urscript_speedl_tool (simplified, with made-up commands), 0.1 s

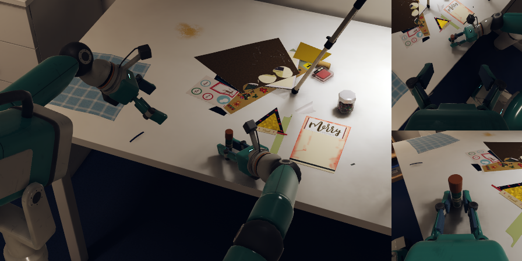R 62 1188 1177, -52 37 77, 83 0 56, 27. L -103 980 1107, 68 71 19, 28 -2 -96, 96. Camera 1212, -1 69 72, 100 2 0

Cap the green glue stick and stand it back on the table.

right: speedl(in_tool([0.000, 0.000, 0.000, 0.00, 0.00, 0.00]), a=5)
right: rq_move(159)
left: speedl(in_tool([0.000, 0.000, 0.000, 0.00, 0.00, 0.00]), a=5)
left: rq_move(1)
